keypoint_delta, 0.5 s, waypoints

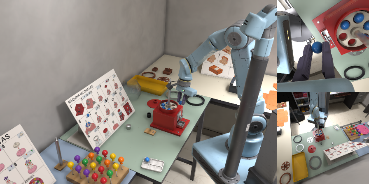R 219 715 1138, -16 98 -15, -68 0 74, 20. Base. Camera 918, 0 50 86, 100 0 0

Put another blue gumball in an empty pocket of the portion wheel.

R518493614477497501495498504 B500500500
